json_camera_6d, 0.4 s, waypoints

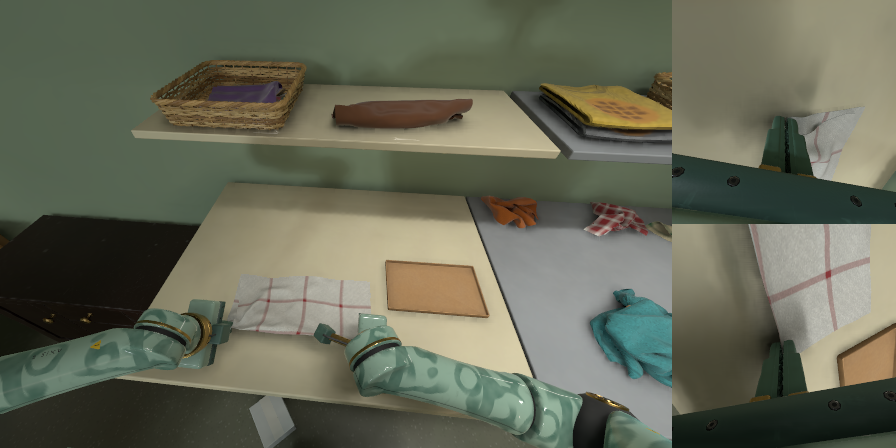R 64 246 552, 3 30 95, 9 -95 30, 2. L -241 226 574, 5 29 95, 9 -95 29, 2. Base. Head 6 46. Camera 1407, 0 -70 -72
{"right": {"position": [0.064, 0.246, 0.552], "rotation": [-0.995, -0.077, 0.060, 0.091, -0.951, 0.295], "gripper": 0.002}, "left": {"position": [-0.241, 0.226, 0.574], "rotation": [-0.995, -0.068, 0.071, 0.085, -0.954, 0.288], "gripper": 0.002}, "base": [0.000, 0.000, 0.000], "head": [0.101, 0.800]}

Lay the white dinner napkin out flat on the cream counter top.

{"right": {"position": [0.064, 0.241, 0.548], "rotation": [-0.995, -0.077, 0.061, 0.091, -0.951, 0.294], "gripper": 0.030}, "left": {"position": [-0.241, 0.222, 0.571], "rotation": [-0.995, -0.067, 0.071, 0.085, -0.953, 0.291], "gripper": 0.032}, "base": [0.000, 0.000, 0.000], "head": [0.101, 0.801]}
